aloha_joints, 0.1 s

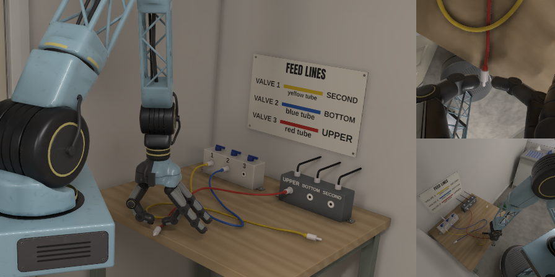R joints -44 34 4 134 -21 14 100, 375 329 28, 3 -4 -100, 85 -52 4, 18, tips 0 -22 158, 30 123 158, 0 19 160, -30 122 159. Torso joints 594. Base. Camera 12 -928 629, 35 90 -27, 94 -34 6
[-0.771, 0.590, 0.074, 2.332, -0.371, 0.244, 1.739, 0.12, 0.000, -0.022, 0.158, 0.030, 0.123, 0.158, 0.000, 0.019, 0.160, -0.030, 0.122, 0.159, 0.594, 0.000, 0.000, 0.000]

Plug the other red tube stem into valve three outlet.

[-0.814, 0.635, 0.031, 2.326, -0.384, 0.194, 1.755, 0.12, 0.000, -0.021, 0.157, 0.030, 0.126, 0.156, 0.000, 0.020, 0.160, -0.030, 0.126, 0.155, 0.594, 0.000, 0.000, 0.000]
